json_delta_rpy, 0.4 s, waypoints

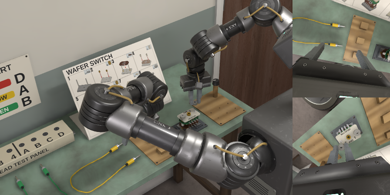R 548 -29 123, 0 0 -100, 35 94 0, 20. L 520 272 130, 41 1 -91, 3 -100 0, 100. Base. Camera -419 842 1120, 67 -44 -60, -58 -81 -6

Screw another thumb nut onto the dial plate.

{"right": {"position": {"x": -2.2, "y": -0.1, "z": -17.2}, "rotation": {"roll": -0.4, "pitch": 0.0, "yaw": -0.3}, "grip": 0.14}, "left": {"position": {"x": 0.1, "y": -0.3, "z": -0.1}}, "base": {"forward": 0.1, "left": 0.0, "turn_left": 0.1}}
